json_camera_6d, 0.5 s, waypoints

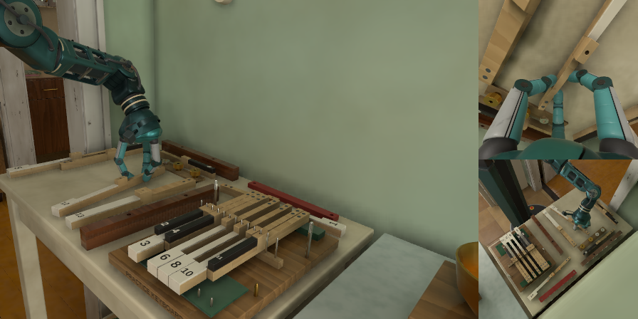R -235 36 880, -6 94 33, -86 -22 46, 24, tips 0 -11 152, 21 12 153, -21 12 153. Base. Camera 358, 6 -94 -33
{"arm": {"position": [-0.235, 0.036, 0.880], "rotation": [-0.508, 0.258, -0.822, -0.859, -0.219, 0.463], "gripper": 0.024, "thumb": [0.000, -0.011, 0.152], "index": [0.021, 0.012, 0.153], "middle": [-0.021, 0.012, 0.153]}, "base": [0.000, 0.000, 0.000]}

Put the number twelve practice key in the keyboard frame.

{"arm": {"position": [-0.232, 0.003, 0.868], "rotation": [-0.508, 0.257, -0.822, -0.859, -0.219, 0.463], "gripper": 0.009, "thumb": [0.000, 0.004, 0.144], "index": [0.019, 0.011, 0.152], "middle": [-0.019, 0.011, 0.152]}, "base": [0.000, 0.000, 0.000]}
